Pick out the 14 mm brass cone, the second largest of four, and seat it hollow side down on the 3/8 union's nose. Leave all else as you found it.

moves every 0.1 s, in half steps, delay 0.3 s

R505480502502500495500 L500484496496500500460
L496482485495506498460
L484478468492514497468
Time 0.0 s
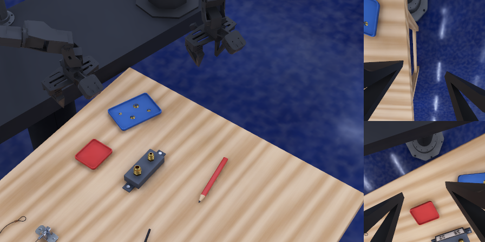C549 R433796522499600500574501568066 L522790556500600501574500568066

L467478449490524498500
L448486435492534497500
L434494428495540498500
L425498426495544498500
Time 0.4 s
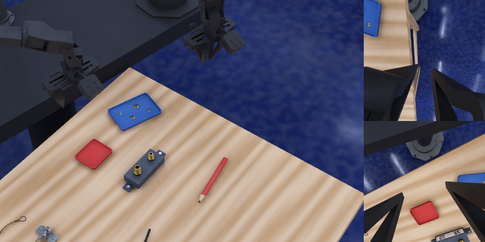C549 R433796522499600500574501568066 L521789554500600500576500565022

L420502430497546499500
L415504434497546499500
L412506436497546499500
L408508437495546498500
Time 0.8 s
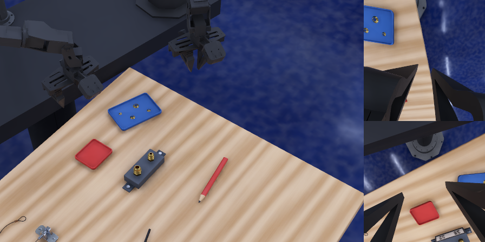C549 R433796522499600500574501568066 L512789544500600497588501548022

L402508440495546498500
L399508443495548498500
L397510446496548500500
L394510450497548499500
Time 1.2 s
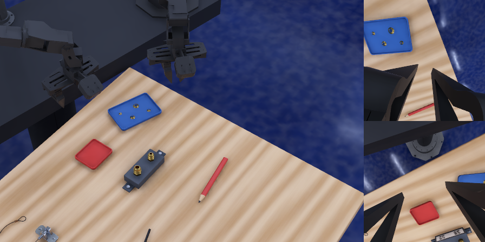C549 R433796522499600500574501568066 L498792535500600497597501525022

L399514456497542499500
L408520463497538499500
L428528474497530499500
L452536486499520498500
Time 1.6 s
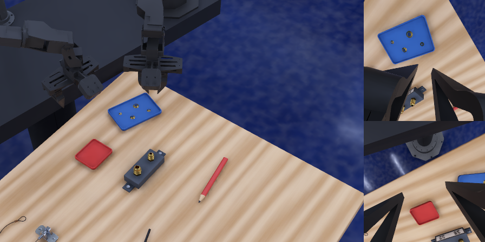C549 R433796522499600500574501568066 L483795528500600497600500500022

L475532491
L486522493
L493510494498502501500
hold
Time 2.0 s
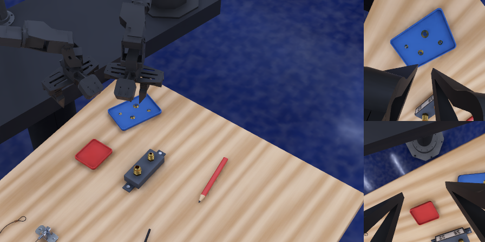C549 R433796522499600500574501568066 L473801526500600498599500485022

hold
hold
L496492495
L491496495499502498500
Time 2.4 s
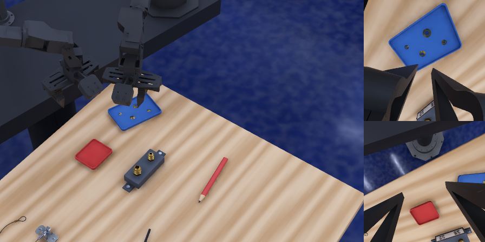C549 R433796522499600500574501568066 L472804525500600498599499484022

L487506495501500497500
L486524497505500496500
L487540501506500498500
L492542501
L495534498
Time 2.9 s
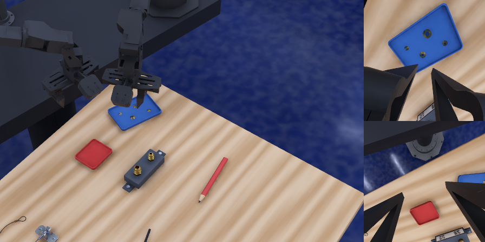C549 R433796522499600500574501568066 L471806525501600499599499484022

L497522497
L497514499
hold
hold
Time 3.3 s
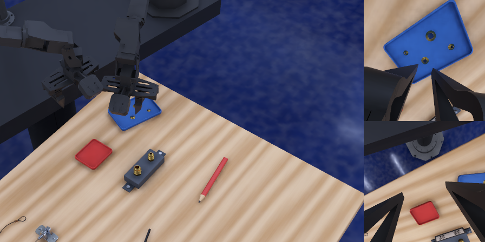C549 R433796522499600500574501568066 L470812526502600503599498483022

hold
hold
L495504498
L496512500499502498500
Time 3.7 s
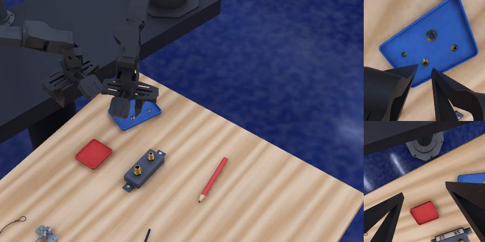C549 R433796522499600500574501568066 L470815526502600503599498483022

L494516501
L496514502
L497514503500500500500
L499514503502500499500
L499510503
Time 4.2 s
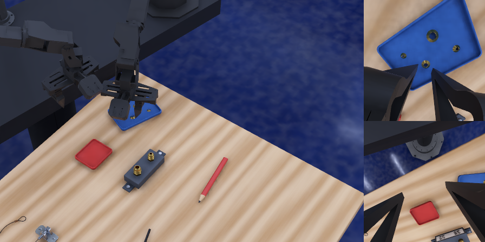C549 R433796522499600500574501568066 L470817526503600503599498483022

hold
hold
L499508503502500499490
hold
L501508502
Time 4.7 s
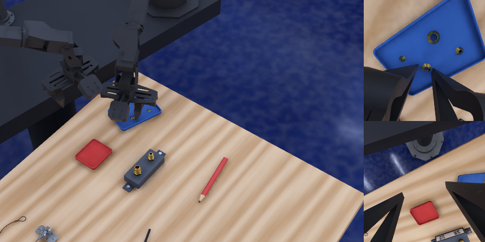C549 R433796522499600500574501568066 L470818527503600503598498483022

L501508502502500499497
hold
L501508502502500499496
L501508502502500499508
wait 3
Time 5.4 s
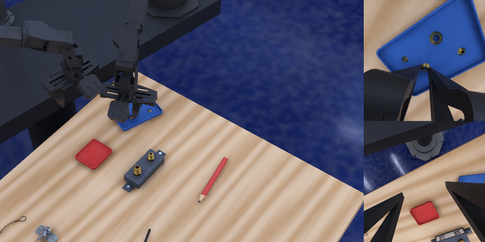C549 R433796522499600500574501568066 L469818527503600503598498483013

hold
L499482494498500501500
L498454486492500501500
L495426478488500503500
L495402472482500503500
L492392471
L493394475
L493412479
hold
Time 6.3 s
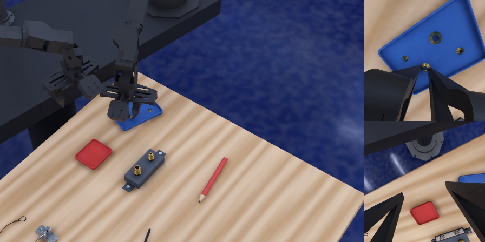C549 R433796522499600500574501568066 L469817527503600504598498483013

L496438485
hold
L497438482486500502500
L499418468482498503500
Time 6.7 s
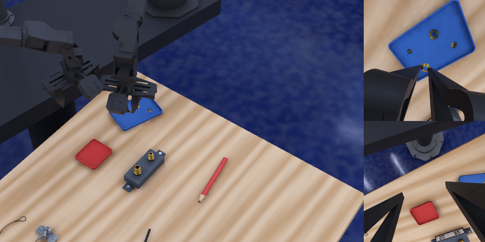C549 R433796522499600500574501568066 L469811525503600502598498483013

L503398451476498504500
L513400425472494505500
L526416402469492504500
L536426385467490505500
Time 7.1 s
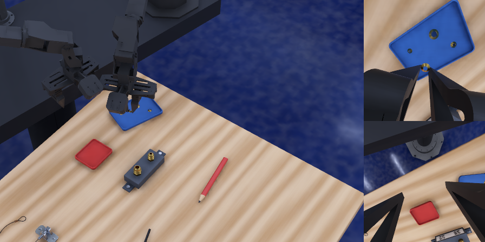C549 R433796522499600500574501568066 L469810525502600501598498483013

L544444379467490505500
L555450374465488504500
L561450374460488504500
L564460386462488503500
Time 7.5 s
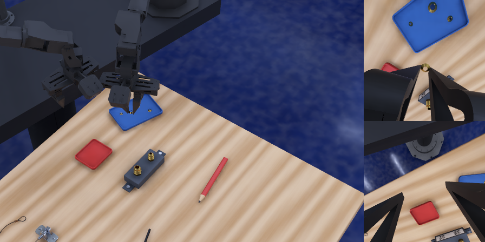C549 R433796522499600500574501568066 L471799513500599488599498486013

L560472402466490502500
L547490428475492502500
L530504452
L516510476
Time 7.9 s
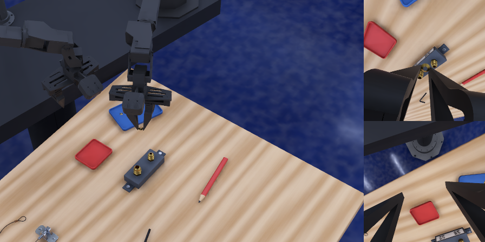C549 R433796522499600500574501568066 L479794494500596471600498493013

L507514491496500500500
L503508497498500501500
hold
hold
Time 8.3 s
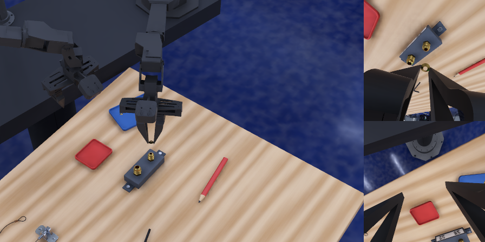C549 R433796522499600500574501568066 L485796486500593463600498496013

hold
L499504498499500503500
L496520502501500502500
L496528502503500503500
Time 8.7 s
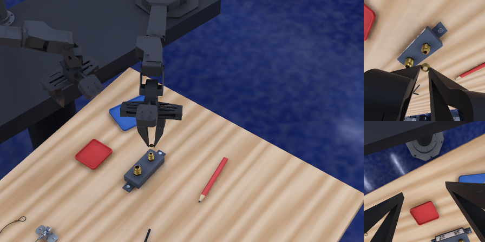C549 R433796522499600500574501568066 L485799486500593464600498496013

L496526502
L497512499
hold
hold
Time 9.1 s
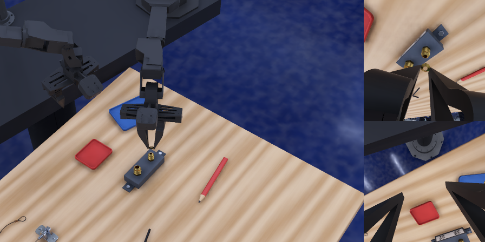C549 R433796522499600500574501568066 L485802486500594465600499496013

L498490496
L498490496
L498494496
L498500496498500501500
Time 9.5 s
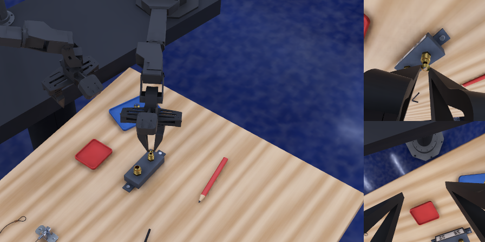C549 R433796522499600500574501568066 L485805487499594466600500496013

L500506496
L500510496
L499504494
L499500494
hold
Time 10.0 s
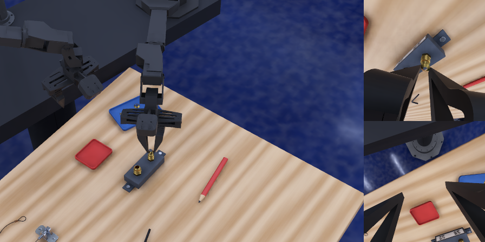C549 R433796522499600500574501568066 L485807487499594467600500496013

L500494496498500501500
hold
hold
L501492497498500501512
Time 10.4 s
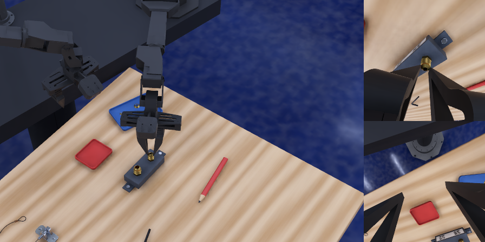C549 R433796522499600500574501568066 L484809487499594467600500496013

hold
hold
hold
hold
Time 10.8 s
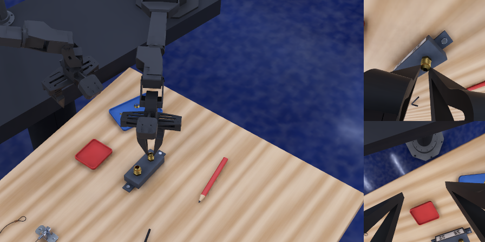C549 R433796522499600500574501568066 L484809487499594467600500496022

hold
L501446493492500501500
L501408493486500502500
L501380497485500500500
L501354502483500501500
L500344511
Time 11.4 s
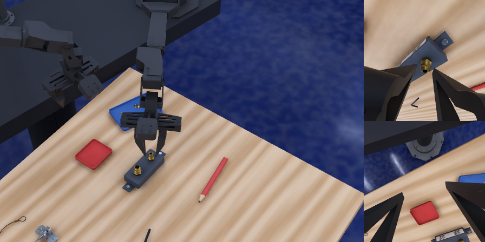C549 R433796522499600500574501568066 L484810487498594467600500496026

L499356524
L500378530489500500500
L501396528
L501412517
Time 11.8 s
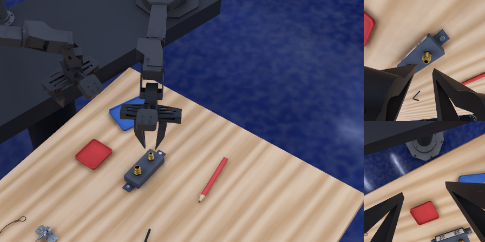C549 R433796522499600500574501568066 L484802488498594466600500496026

hold
hold
hold
hold
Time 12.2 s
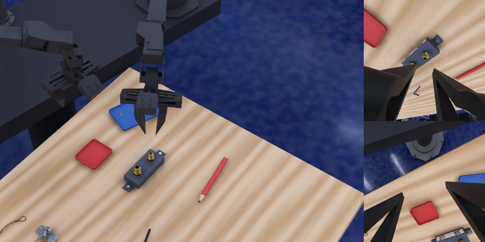C549 R433796522499600500574501568066 L485794493498594467600500496026

L499432494
hold
hold
hold
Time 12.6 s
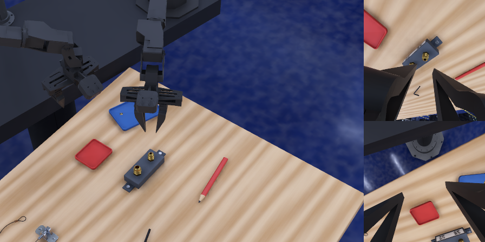C549 R433796522499600500574501568066 L485794494498594467600500496026

hold
hold
hold
hold
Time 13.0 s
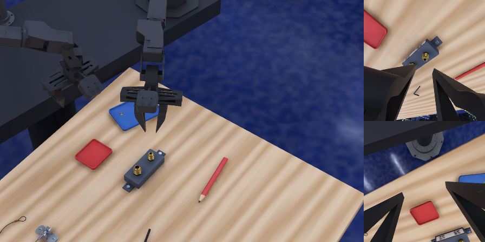C549 R433796522499600500574501568066 L485794494498594467600500496026

done
